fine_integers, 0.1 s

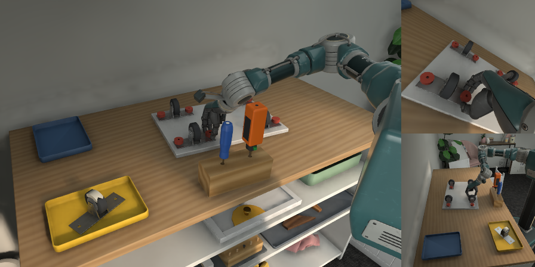R 549 -212 38, 5 8 -100, 79 -61 -1, 29, tips 15 26 124, 24 70 125, 5 70 125, -9 40 62, -21 40 56. Base. Camera 128 501 557, 46 -71 -54, -83 -55 3
54909,-21226,3759,-27719,-13652,-1193,2922,1510,2568,12351,2418,7005,12543,518,6975,12468,-945,3987,6245,-2109,4001,5562,0,0,0

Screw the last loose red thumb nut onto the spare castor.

54866,-21226,3788,-23710,-19536,-1136,3096,1506,2384,12381,2429,6992,12545,514,7016,12471,-945,3987,6395,-2109,4001,5712,7,3,-2
